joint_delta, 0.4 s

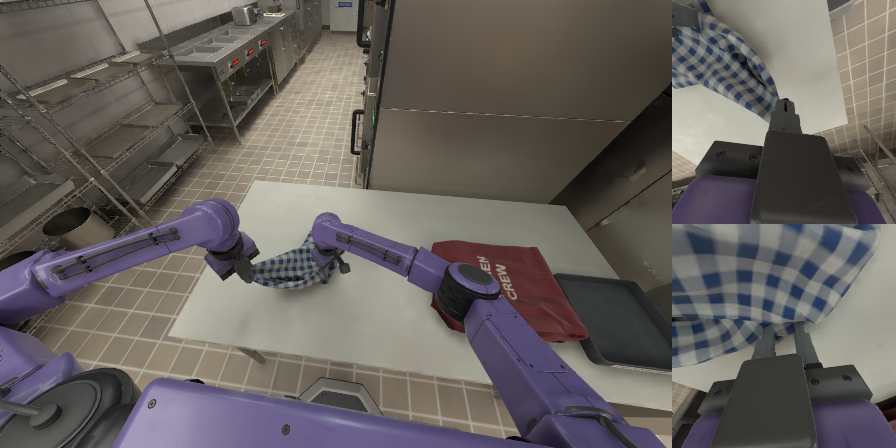R joints 66 -1 94 65 -82 -101 47, 488 85 23, 0 0 -100, 78 -63 0, 30. L joints 69 81 109 137 -58 -110 -34, 358 271 172, 0 -1 -100, -83 56 0, 2. Torso joints 829. Base. Head 8 50. Camera 127 11 691, 64 9 -77, 14 -99 0

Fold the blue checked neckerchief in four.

R498500498497497505496500 L500500500500501499501498 B500500500
